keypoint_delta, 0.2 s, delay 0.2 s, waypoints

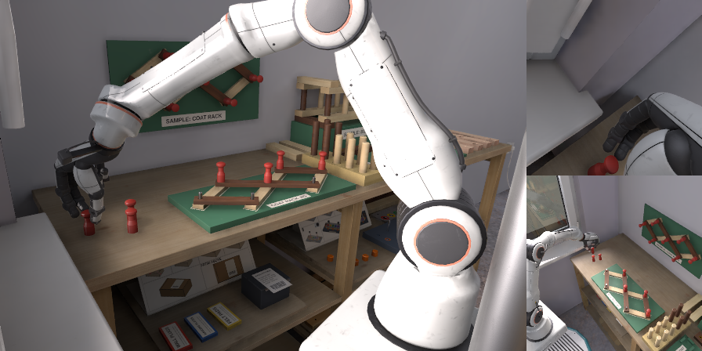R -384 387 808, -1 99 14, -84 -8 53, 34, tips 21 39 177, 34 94 178, 9 94 178, -14 57 94, -31 56 84. Base. Camera 444, 1 34 94, 100 -3 0

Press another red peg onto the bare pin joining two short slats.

R500512500503501498495500503t500499500i500501500m500501500r500500499l501500498 B500500500
